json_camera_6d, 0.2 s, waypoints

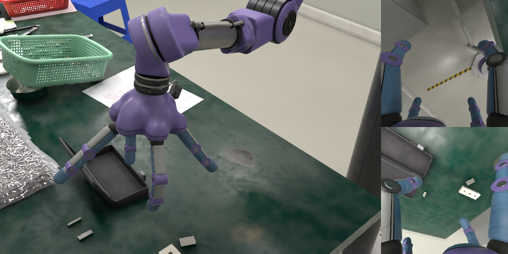R -92 97 854, -14 90 42, 36 44 -82, 135, tips 0 -82 179, 143 0 160, 0 73 179, -146 0 157. L 339 274 623, 0 80 60, -80 -36 49, 195, tips 0 110 179, 110 0 179, 0 -110 179, -110 0 179. Camera 724, 0 -80 -60
{"right": {"position": [-0.092, 0.097, 0.854], "rotation": [0.921, -0.042, 0.387, 0.365, 0.442, -0.819], "gripper": 0.135, "thumb": [0.000, -0.082, 0.179], "index": [0.143, 0.000, 0.160], "middle": [0.000, 0.073, 0.179], "ring": [-0.146, 0.000, 0.157]}, "left": {"position": [0.339, 0.274, 0.623], "rotation": [-0.606, 0.474, -0.639, -0.796, -0.360, 0.487], "gripper": 0.195, "thumb": [0.000, 0.110, 0.179], "index": [0.110, 0.000, 0.179], "middle": [0.000, -0.110, 0.179], "ring": [-0.110, 0.000, 0.179]}}

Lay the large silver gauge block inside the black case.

{"right": {"position": [-0.033, 0.137, 0.845], "rotation": [0.921, -0.142, 0.362, 0.385, 0.467, -0.796], "gripper": 0.105, "thumb": [0.000, -0.069, 0.179], "index": [0.147, 0.000, 0.157], "middle": [0.000, 0.054, 0.179], "ring": [-0.147, 0.000, 0.157]}, "left": {"position": [0.339, 0.275, 0.623], "rotation": [-0.605, 0.474, -0.640, -0.796, -0.361, 0.486], "gripper": 0.195, "thumb": [0.000, 0.110, 0.179], "index": [0.110, 0.000, 0.179], "middle": [0.000, -0.110, 0.179], "ring": [-0.110, 0.000, 0.179]}}
